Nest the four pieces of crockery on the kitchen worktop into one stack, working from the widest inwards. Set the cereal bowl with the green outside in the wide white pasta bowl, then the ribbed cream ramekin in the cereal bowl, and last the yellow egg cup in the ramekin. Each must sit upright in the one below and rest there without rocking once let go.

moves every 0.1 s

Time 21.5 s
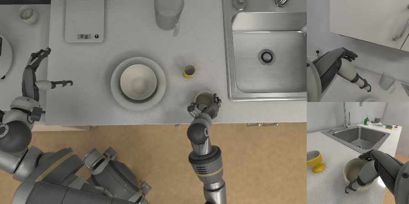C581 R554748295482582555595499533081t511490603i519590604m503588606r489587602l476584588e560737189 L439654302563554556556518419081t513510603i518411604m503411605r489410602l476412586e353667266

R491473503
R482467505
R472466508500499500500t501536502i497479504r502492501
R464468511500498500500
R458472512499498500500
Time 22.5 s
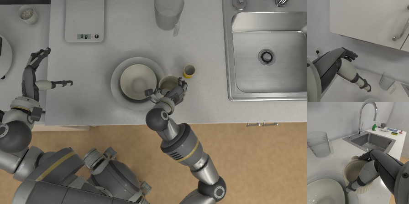C581 R514725307479582554592499538081t513490603i518587605m503587606r489586602l476584587e551716215 L439654301563554556556518419081t513510603i518411604m503411605r489410602l476412586e353667266

R450501514500498500500t501532503e481466526
R452503514500498500500t501531503e476478526
R457505512
R463505510500499500500e476493520
R470506508t500530503e481487515
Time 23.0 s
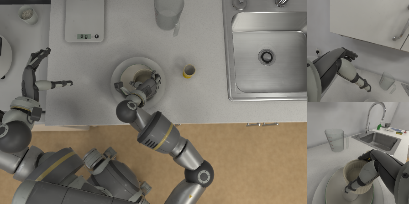C581 R491727313478582553591498540081t513491603i518587605m503587606r489586602l476584587e539705228 L439654301563554556556518419081t513510603i518411604m503411605r489410602l476412586e353668266

R478505506e485485510
R488503503e492491505
Rt499529503i497488502
R500500500
hold
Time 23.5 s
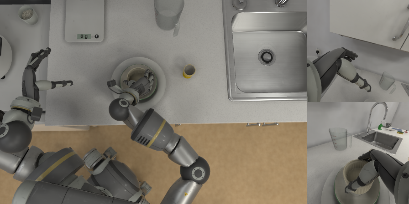C581 R486729315478582553591499541081t513491603i517587605m503587606r489586602l476584587e535701231 L439654302563554556556518419081t513510603i518411604m503411605r489410602l476412586e353668266

R500501500
R500509499504500499500e502500498
R500519499507500499500e504505497
R499522499507500499500
R499522499506500498500
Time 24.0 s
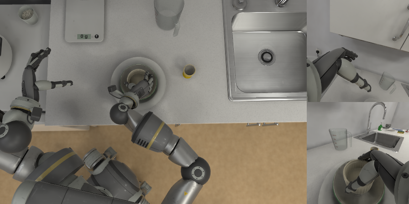C581 R486736315479577560591493540081t512491603i517587605m503587606r489586602l476584587e536704230 L439654302563554556556518419081t513510603i518411604m503411605r489410602l476412586e353667266

R499518499i497489502m502489500r503491502
R500516499
R500512500
R500509500t499528503r503493501
R500505500
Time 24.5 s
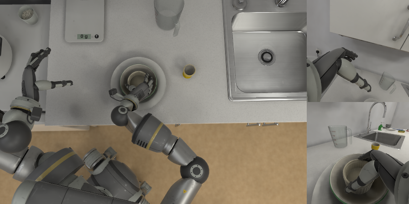C581 R486743315480576562591492540081t512490603i517588605m503587606r489586603l476584587e536708230 L439654302563554556556518419081t513510603i518411604m503411605r489410602l476412586e353668266

hold
hold
hold
R500501500501500500500t499514503i498495502m501495501r501497501
Rt500501500i500501500m500501500r499500500
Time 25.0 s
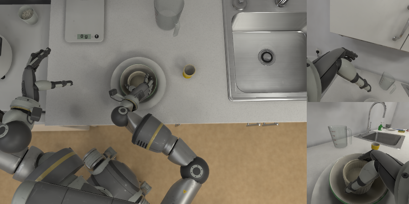C581 R486743314480575563591491540081t512490603i517588605m503588606r489587603l476584587e536708230 L439654301563554556556518419081t513510603i518411604m503411605r489410602l476412586e353667266

Rt500499500r500501500l500501500
Ri500501500l500501499
Rm500501499r501501500l500502499
Rt500501500i500501499r500501500
Rt499498499i499505497m500505497r500504499l500505498
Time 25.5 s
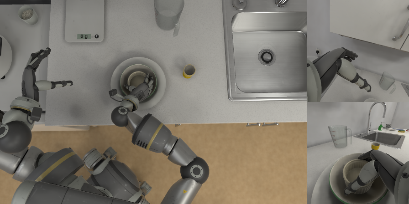C581 R486743314480575563591491540081t513487602i518589604m503590605r489588602l476586586e536709230 L439654301563554556556518419081t513510603i518411604m503411605r489410602l476412586e353667266

Rm500504498l500503498
Ri499506497m500502499r500502499l500500499
Rt500499500m500499501l500498501
Ri500503498m500498501l500498501
Ri501501500r500501500l500501500
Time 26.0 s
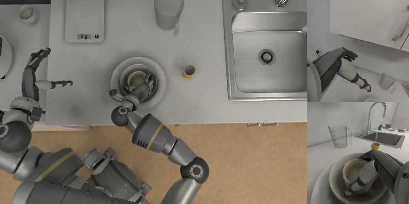C581 R486743314480575563591491540081t512484601i517591603m503592604r489591601l476587586e536709230 L439654301563554556556518419081t513510603i518411604m503411605r489410602l476412586e353668266

Ri501500500l500501500
Rl500499500
Rl500498501
R500495500
R500487500
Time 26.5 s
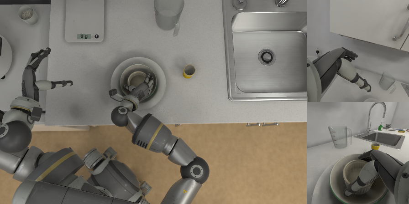C581 R486742315480575563591491540081t512485601i518592603m503591604r489592601l476586586e536708230 L439654302563554556556518419081t513510603i518411604m503411605r489410602l476412586e353668266

R502477500t500501500l500502499
R504469499t500502501m500501500l500503498
R515467498499502501500
R530471495499506501500r500500499l500502499
R544479494499510502500
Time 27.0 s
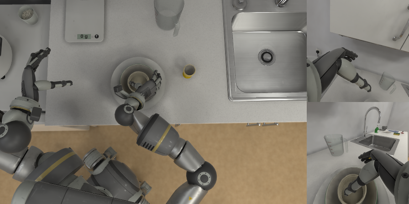C581 R495727313482576563594493535081t512486602i518592603m503592604r489592601l476590584e540700227 L439654301563554556556518419081t513510603i518411604m503411605r489410602l476412586e353668266

R551487493498513502500
R553494493498514502500
R553498494499514502500
R553502496498514502500
R553506500498514502500
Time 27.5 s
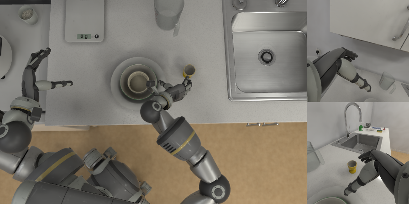C581 R524725310496577563600498510081t512487602i518592603m503592604r489592600l476590584e549698218 L439654301563554556556518419081t513510603i518411604m503411605r489410602l476412586e353668266

R546511505499513502500
R536517510499510502500
R524520514499506501500
R512520515500503500500
R504515511
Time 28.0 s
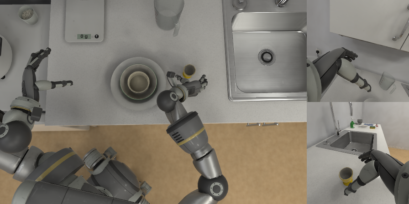C581 R539734316502578562600500496081t512487602i518592603m503592604r489592600l476590584e549703218 L439654302563554556556518419081t513510603i518411604m503411605r489410602l476412586e353667266

R501507505
hold
hold
R500500500
hold
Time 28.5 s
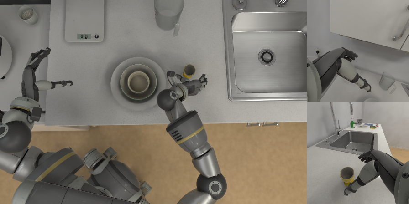C581 R539735317502578563600500497081t512487602i518592603m503592604r489592600l476590584e548704219 L439654302563554556556518419081t513510603i518411604m503411605r489410602l476412586e353667266

Rt500501500i501499500m501500500r500493502l500499501
Ri501498501m501499501r500471499l501482506
Rt500502501i502498501m502498501r501448480l504455499
Rr503452459l506446475
Rr504474461l505465462
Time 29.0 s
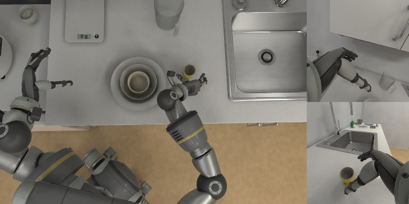C581 R539735317502578563600500497081t513489603i520589604m505590605r492535572l481536573e548704219 L439654301563554556556518419081t513510603i518411604m503411605r489410602l476412586e353668266

Rr502495477l503488469
Rm500499500r500499493l500500486
Rr500500495l500501495
R500503503t500504501i500494501m500496500
R500509508t500507501i500492501m500493500
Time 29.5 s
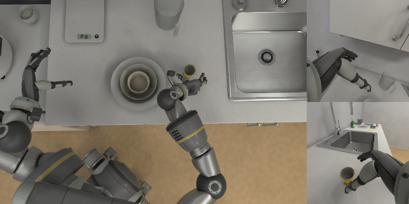C581 R539736318502578563600500497081t513491604i520585605m505588605r492534556l482533550e548704219 L439654301563554556556518419081t513510603i518411604m503411605r489410602l476412586e353668266

R500515511t500509501i500493501m500490500
R501516512i500495500m500495500
R501514511t500505500i500495500m500495500
R501512510t500504500i500498500m500498500
R500511509t500516501i500494501m500491500r500500498l500500498
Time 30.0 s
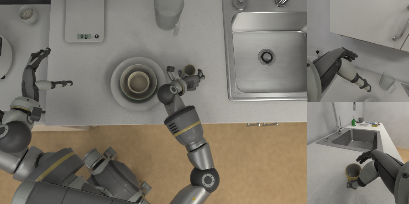C581 R539744324502578562600500497064t513501604i520578605m505579605r492534555l482533550e544708223 L439654301563554556556518419081t513510603i518411604m503411605r489410602l476412586e353667266

R500509507t500501500i500499500m500498500r499500500l500499500
R500506505t500498500r500500501
R500503502
hold
hold
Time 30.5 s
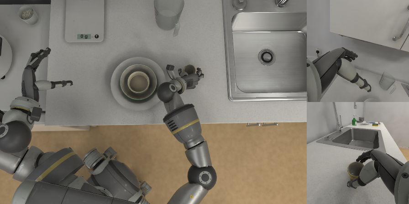C581 R539746326502578563600500497062t512502605i520577605m505577605r492534556l482532550e542709225 L439654301563554556556518419081t513510603i518411604m503411605r489410602l476412586e353667266

hold
Rt500502500i500497500m500496500
Rt500505500i500493500m500493500
Rt500509500i500490500m500490500
Rt500510500i500495500m500495500
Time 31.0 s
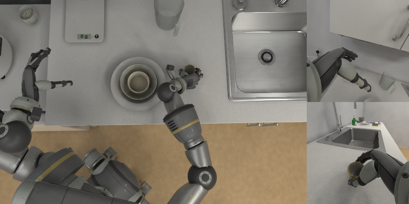C581 R539746326502578563600500497047t513509605i520568605m505569605r492534556l482532550e542709225 L439654301563554556556518419081t513510603i518411604m503411605r489410602l476412586e353668266

Rt500503500i500495500m500495500
Rt500502500
Rt500505499m500497499r500500499
Rt501521496i499492499m500492498r500500498l501501498
Rt503532491i499485497m500486496r500500497
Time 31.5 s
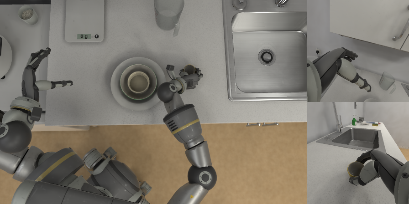C581 R539746326502578563600500497040t512513604i520566605m505566605r492534554l482533549e542709225 L439654302563554556556518419081t513510603i518411604m503411605r489410602l476412586e353668266

Rt503529492i499486497l501500498
Rt502525494i499485498r500500498l500500498
Rt501520496i499488498m500488498r500500498l500500498
Rt501515498i499491499m500491499r500500498l500500498
Rt501511498i499494499m500493499r500500498l500500498
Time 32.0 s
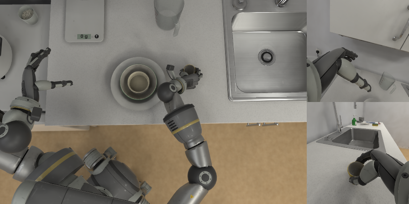C581 R539746326502578563600500497040t512513605i520565605m506566605r492534551l482533546e542709225 L439654301563554556556518419081t513510603i518411604m503411605r489410602l476412586e353668266

Rt501508499i499495499m500495499r500500498
Rt501506499i499497499m500496499r500500498l500501498
Rt501505500i499498500r499501499l500501499
Rt501507499i499497500
Rt501512499i500495500m500495499
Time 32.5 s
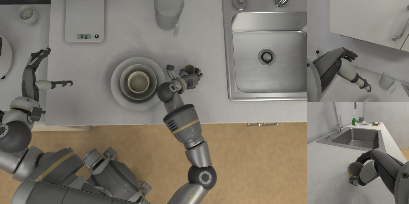C581 R539746326502578563600500497042t513511604i520565605m505565605r491535549l482534544e542709225 L439654301563554556556518419081t513510603i518411604m503411605r489410602l476412586e353668266

Rt501515498i500494499m500494499r500501499l500501499
hold
Rt501512498i499494499r500501498
R500495500
R500487500t500511499i499495500r500501499
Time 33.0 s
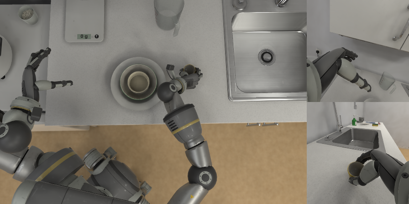C581 R539744326502578562600500497041t513512604i520565605m506566605r491536547l482535543e542709225 L439654302563554556556518419081t513510603i518411604m503411605r489410602l476412586e353668266

R496478499
R490471497t500510499m500495499
R482467495500497500500
R474466494499494500500t501509499i500496499
R467468492499492500500
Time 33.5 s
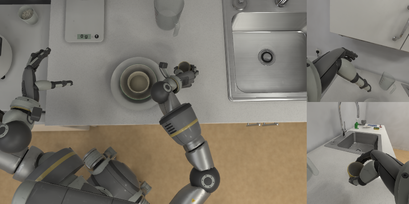C581 R530728323499578562600500502041t513512605i520565605m506566605r492536547l482535543e542701225 L439654301563554556556518419081t513510603i518411604m503411605r489410602l476412586e353667266

R461472490500491500500t501508499m500496499
R457479489500490500500t501509499r500500501e497492502
R454487489500490500500t501511499m500495499
R453494489500491500500t501512499i499495500r499500500
R453499489500491500500m500494499r500500499
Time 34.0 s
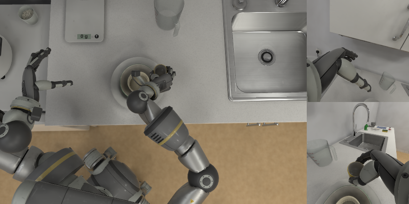C581 R508720318489578561598500518041t513512605i520565605m506566605r491536548l482535543e540696226 L439654302563554556556518419081t513510603i518411604m503411605r489410602l476412586e353667266

R456503489500492500500e490490506
R463506490500494500500t501510499i499495499e489489507
R469506492t500509499m500495499e489491507
R475507494t500508499i500496499e488490507
R483505496e491489504
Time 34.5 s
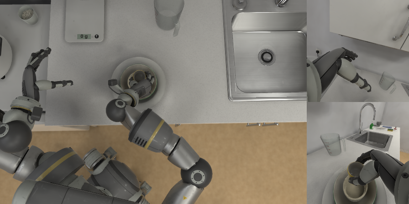C581 R488723313484578560596500527041t513511605i520565605m506565605r492536547l482535543e534691230 L439654302563554556556518419081t513510603i518411604m503411605r489410602l476412586e353668266

Rt501510499e496493501
Rt501511499i499496500
Rt501512499i499495500
Rm500494499
R500505500498499500500t500510499
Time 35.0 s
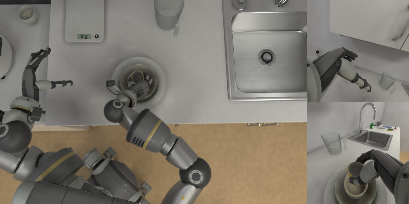C581 R487724313484578560596500527041t513512605i520565606m506566605r492536547l482535543e533690230 L439654302563554556556518419081t513510603i518411604m503411605r489410602l476412586e353668266

R500514501496499499500
R501520501496500498500t500508499i500496499m500496499
R501521501496500498500r500500501
R500519501497500499500t501507499i499497499l500500501
R500517500t501510499
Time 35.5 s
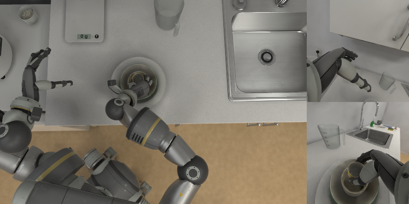C581 R487734313485582555596499527041t513511605i520565605m506565605r492536548l482535544e532693232 L439654301563554556556518419081t513510603i518411604m503411605r489410602l476412586e353668266

R500514500t501512499i499496500m500495499
R500511500t501513498i500494499m500494498r500500499l500500499e500512501
R499507500e500512501
R500503500t500512498
Rt500511499i499495500
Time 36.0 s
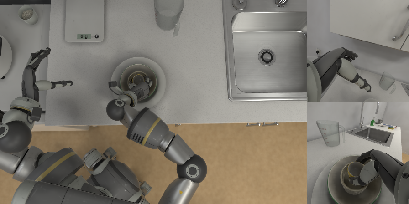C581 R487738313485582555596499527041t513512604i520565605m506565605r492536547l481535543e532698232 L439654301563554556556518419081t513510603i518411604m503411605r489410602l476412586e353667266

hold
hold
Rt500506500i500497500m500497500
Rt500500499i500500499m500499500
Rt500499500i500501500m500501500
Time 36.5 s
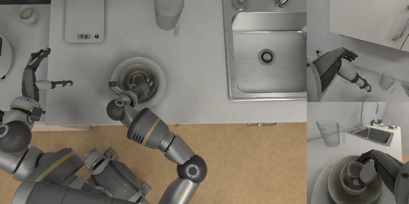C581 R488738313485582555596499527043t513510604i520565605m506566605r492536547l481535543e532698232 L439654301563554556556518419081t513510603i518411604m503411605r489410602l476412586e353667266

hold
Ri500501500m500501500
Rt500499500i500501500m500501500
Rt500495500i500505500m500505500
Rt500493500i500508500m500507500r500499504l500500501
